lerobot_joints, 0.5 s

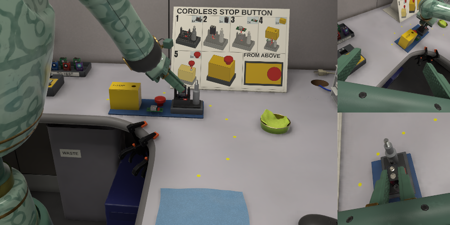R joints 29 22 -29 67 29 -120 -30, 458 -435 88, -4 -71 -70, -100 5 1, 16. L joints 12 43 -31 130 -139 55 -26, 393 88 285, 44 -75 -49, -85 -52 4, 110. Torso joints 416. Base. Camera -666 -450 625, 87 4 -49, 5 -100 0
{"right_j1.pos": 28.9, "right_j2.pos": 22.4, "right_j3.pos": -29.3, "right_j4.pos": 66.5, "right_j5.pos": 29.0, "right_j6.pos": -119.9, "right_j7.pos": -30.4, "right_grip.pos": 14, "left_j1.pos": 11.8, "left_j2.pos": 43.4, "left_j3.pos": -30.9, "left_j4.pos": 129.7, "left_j5.pos": -138.8, "left_j6.pos": 54.6, "left_j7.pos": -25.9, "left_grip.pos": 100, "t1.pos": 416.5, "forward.pos": 0.0, "left.pos": 0.0, "turn_left.pos": 0.0}

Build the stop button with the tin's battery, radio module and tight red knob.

{"right_j1.pos": 29.8, "right_j2.pos": 21.9, "right_j3.pos": -31.5, "right_j4.pos": 62.3, "right_j5.pos": 27.6, "right_j6.pos": -115.2, "right_j7.pos": -30.8, "right_grip.pos": 0, "left_j1.pos": 11.9, "left_j2.pos": 43.3, "left_j3.pos": -30.9, "left_j4.pos": 129.6, "left_j5.pos": -138.7, "left_j6.pos": 54.7, "left_j7.pos": -26.0, "left_grip.pos": 100, "t1.pos": 416.4, "forward.pos": 0.1, "left.pos": -0.2, "turn_left.pos": 0.0}
